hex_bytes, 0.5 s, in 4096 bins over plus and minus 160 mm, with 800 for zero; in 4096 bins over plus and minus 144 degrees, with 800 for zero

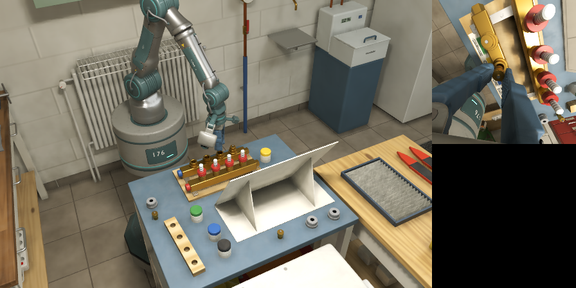R -37 997 1224, 0 100 0, -23 0 -97, 21. Base. Camera 1973, -3 63 78, 100 5 0

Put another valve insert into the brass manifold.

7FE80593E800800800DD4800800800
